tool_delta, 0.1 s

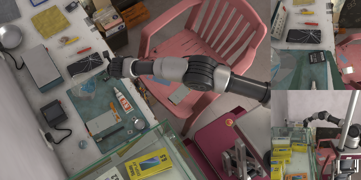R -164 1491 641, -30 90 32, 72 -1 69, 76. Camera 2442, -2 94 35, 100 2 0

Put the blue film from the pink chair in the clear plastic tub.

R499500504500500500500
